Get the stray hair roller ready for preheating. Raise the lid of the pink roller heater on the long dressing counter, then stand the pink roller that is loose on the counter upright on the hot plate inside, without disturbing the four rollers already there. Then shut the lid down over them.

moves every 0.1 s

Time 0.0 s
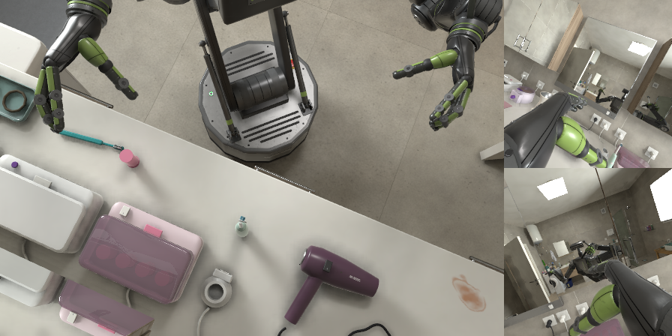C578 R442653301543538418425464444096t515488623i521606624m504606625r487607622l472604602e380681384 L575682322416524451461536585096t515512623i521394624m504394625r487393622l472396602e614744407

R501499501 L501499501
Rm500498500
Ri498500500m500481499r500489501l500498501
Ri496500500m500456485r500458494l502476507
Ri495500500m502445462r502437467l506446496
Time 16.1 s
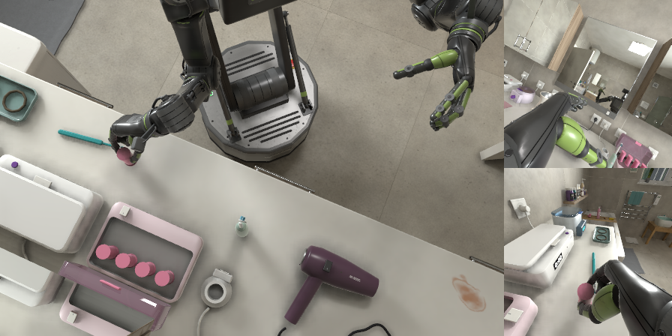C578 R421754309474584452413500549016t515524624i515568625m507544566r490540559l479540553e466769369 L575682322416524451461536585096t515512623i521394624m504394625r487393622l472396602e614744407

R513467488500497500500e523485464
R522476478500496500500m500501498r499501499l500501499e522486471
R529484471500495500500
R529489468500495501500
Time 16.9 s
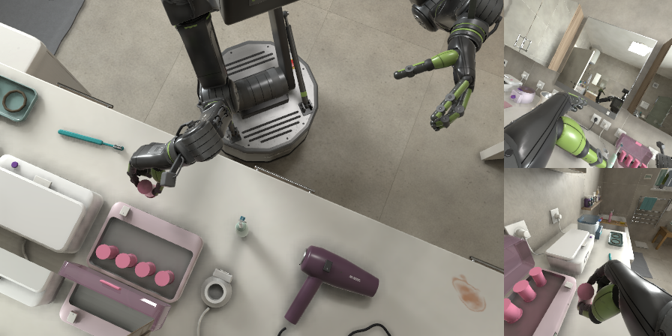C578 R440739284479584450408500539017t515524624i515568625m507545563r490542556l478542551e478757347 L575682322416524451461536585096t515512623i521394624m504394625r487393622l472396602e614744407

R498499457
R495500458500499500500
R493501459
R493502462
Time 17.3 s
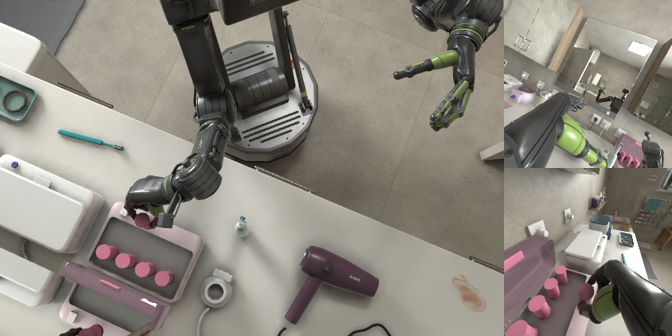C578 R439739268479584451408499538017t515524624i515568625m507545563r490542556l478542551e477750337 L575682322416524451461536585096t515512623i521394624m504394625r487393622l472396602e614744407

R493504467
R495511477
R496518487e490502500
R498522496e490509506
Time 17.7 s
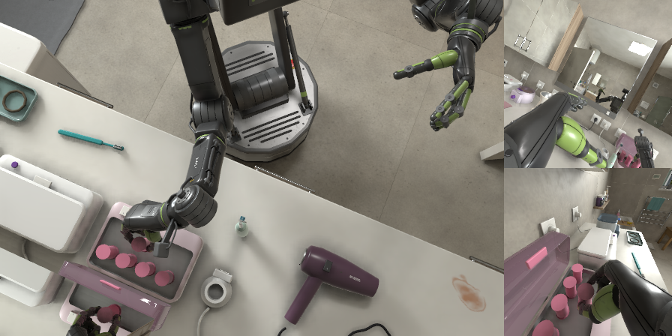C578 R438744254479584450408499538017t515524624i515568625m507545563r490542556l478542551e475746332 L575682322416524451461536585096t515512623i521394624m504394625r487393622l472396602e614744407

R498523501
R499517502
R500509501
R500504501
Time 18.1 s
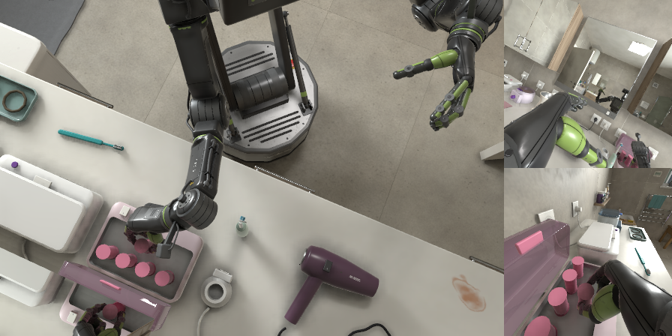C578 R437752254479584450407500538017t515524624i515568625m507545563r490542556l478542551e473749335 L575682322416524451461536585096t515512623i521394624m504394625r487393622l472396602e614744407

hold
hold
Rt501509498i501492498r500501500
Rt500503500i500497500
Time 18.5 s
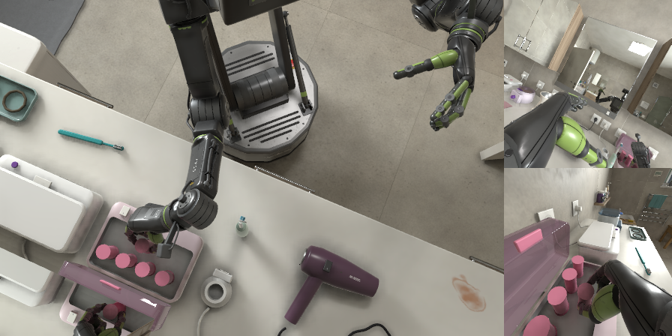C578 R437752254479584450407500538017t515524624i515568625m507545563r490542556l478542551e473749335 L575682322416524451461536585096t515512623i521394624m504394625r487393622l472396602e614744407

Rt500499500i500501500r500499500
Rt500497500i500503500r500499500
Rt500495500i500505500
Rt500494500i500507500m500499505r500499504l500499503
Rt500496500i500505500m500498507
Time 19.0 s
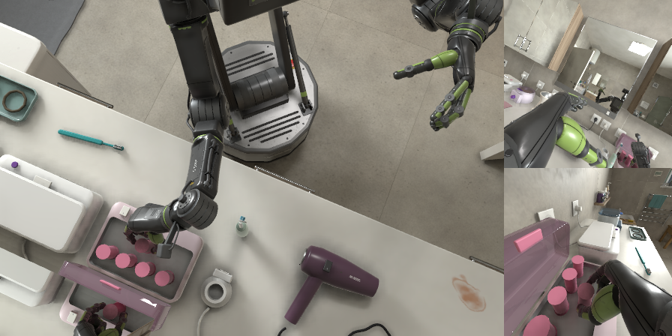C578 R437752254479584450407500538023t515520624i514572625m507545563r490542556l478542551e473749335 L575682322416524451461536585096t515512623i521394624m504394625r487393622l472396602e614744407

Rm500499509r500499507l501498506
R500498501t500496500i500504500l501499503
R500492502t500493500i500507500m500501504r500500504
R500484502499500500500r500500502l500500502
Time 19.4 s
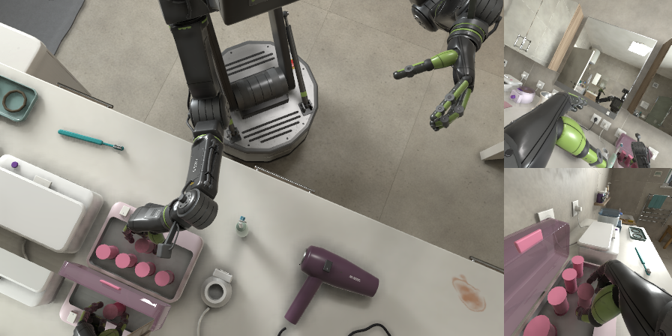C578 R437751254479584450407500538032t515514624i514580625m507543573r490540564l479540556e473749335 L575682322416524451461536585096t515512623i521394624m504394625r487393622l472396602e614744407

R500475502498500500500r500500502
R500469501496500501500
R497469495491500504500m500500501l500500502
R494474489487500506500
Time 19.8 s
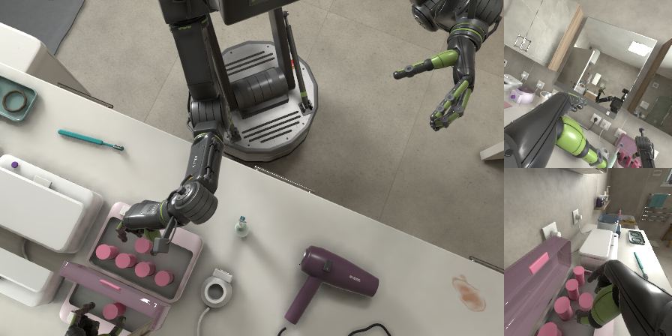C578 R437739253477579444407500538037t515511624i514583625m507544574r490540566l478540558e474746333 L575682322416524451461536585096t515512623i521394624m504394625r487393622l472396602e614744407

R492478485485500507500
R492479484483500507500
R493479484483500507500
R492479485484500507500e484501498
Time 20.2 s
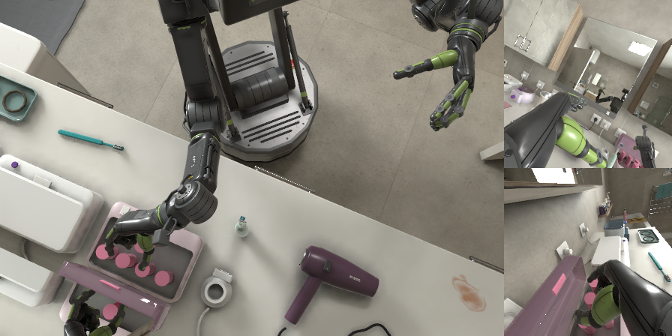C578 R434731246471564429407500538038t515510624i514583625m506544574r490540566l478540559e471746332 L575682322416524451461536585096t515512623i521394624m504394625r487393622l472396602e614744407

R492483484486500506500e478499496
R491488483489500504500t500501500i500499500e483496494
R491493482494500502500t501506500i501494500m500500499r500500499
R491497482t500501500i500499500m499500500r500500501
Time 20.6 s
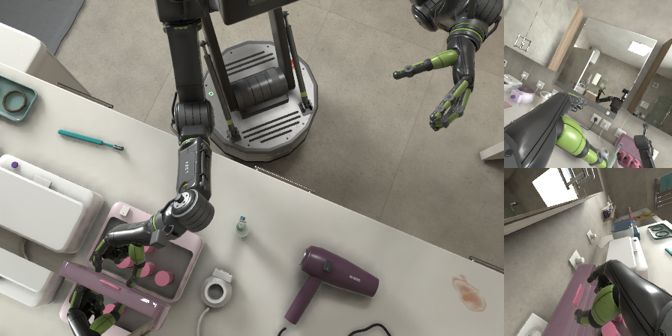C578 R430724237467547419408500538036t515512624i515581625m506544574r490540566l478540559e465745329 L575682322416524451461536585096t515512623i521394624m504394625r487393622l472396602e614744407

R494498489t500505500i500495500m500500499r500500499
Rt500499500i500502500m500500501r500500501
hold
R500499502
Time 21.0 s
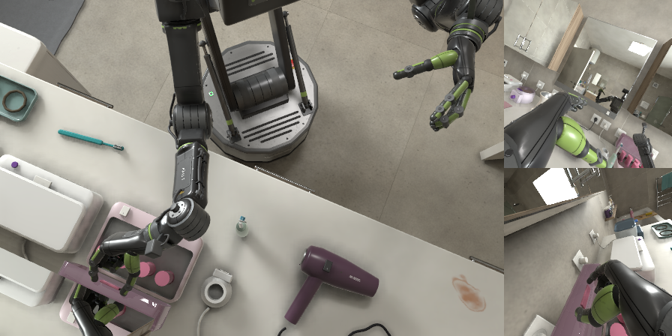C578 R429723234467547418408500538033t515514624i515580625m506544575r490540566l478540559e464743327 L575682322416524451461536585096t515512623i521394624m504394625r487393622l472396602e614744407

hold
Rt500499500m500500499
hold
R501499501
hold
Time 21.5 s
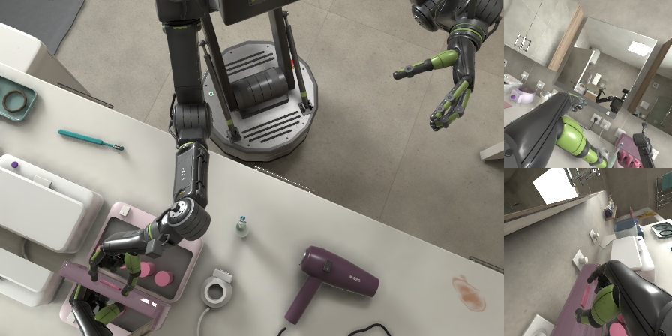C578 R429724234467547418407500538035t515512624i515581625m506544574r490540566l478540559e464743328 L575682322416524451461536585096t515512623i521394624m504394625r487393622l472396602e614744407

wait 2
Rt500505500i500495500
hold
Rt500505500i500495500
Rt500504500i500495500
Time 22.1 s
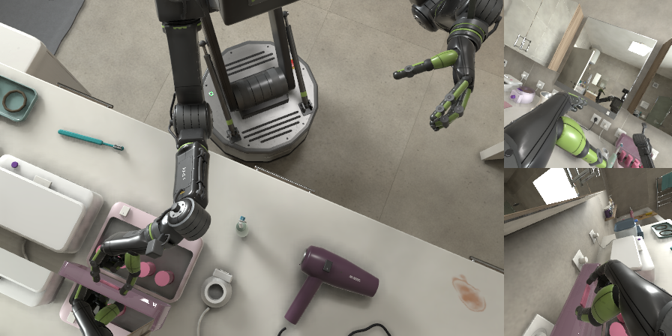C578 R429724234467547418408500538028t515517624i515577625m506544574r490540566l478540559e464743328 L575682322416524451461536585096t515512623i521394624m504394625r487393622l472396602e614744407

Rt500504500i500495500
Rt500504500
Rt500504499i501496499r500500499
Rt500509498i501490498m500500497r500500497l501500498
Rt501514497i502486497
Rm500500497r500500497l501500497
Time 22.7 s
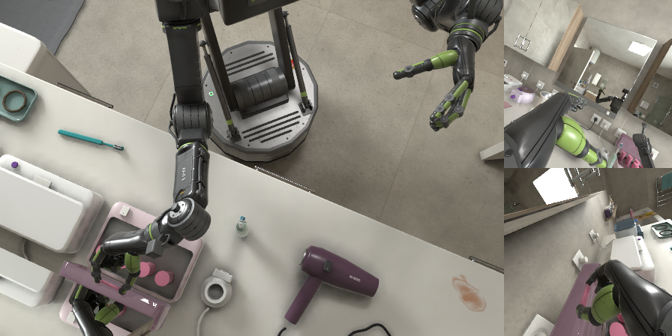C578 R429724234467547418408500538024t515519624i515573625m506544572r490540564l479540558e464743328 L575682322416525451461536585096t515512623i521394624m504394625r487393622l472396602e614744407

Rt501514497i502485497m500500497r500500497
Ri501485497m500500497r500500497l501500498
Rm500500497r500500497l500500498
Rt501514498m500500497r500500497l500500498
hold
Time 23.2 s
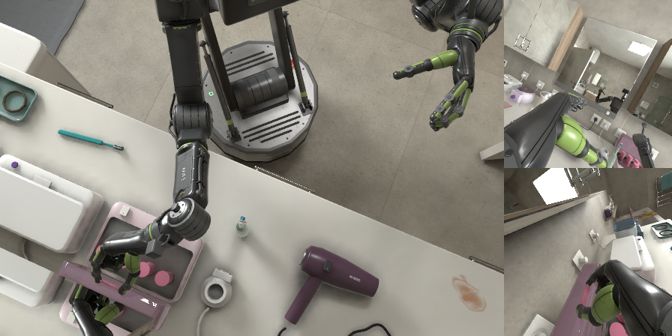C578 R429724234467547418408500538024t515519624i515573625m506544566r490540559l479540554e464743328 L575682322416524451461536585096t515512623i521394624m504394625r487393622l472396602e614744407

Rm500500497r500501497l500501498
hold
R500498502
Rm500501498r499501499l500501498
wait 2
R502499507r500502499
